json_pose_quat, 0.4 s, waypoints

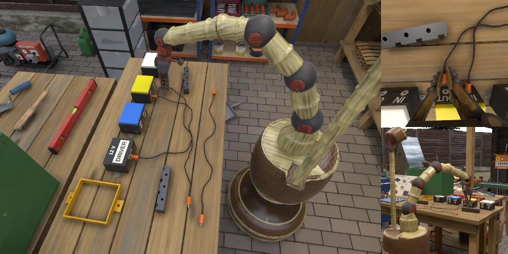R 733 44 926, 8 3 -100, -36 93 0, 14. Base. Camera 154 783 1776, 31 -52 -80, -88 -48 -2
{"arm": {"position": [0.733, 0.044, 0.926], "rotation": [0.044, -0.185, 0.982, 0.007], "gripper": 0.014}, "base": [0.000, 0.000, 0.000]}

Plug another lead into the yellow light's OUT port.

{"arm": {"position": [0.750, 0.051, 0.926], "rotation": [0.040, -0.189, 0.981, 0.004], "gripper": 0.000}}
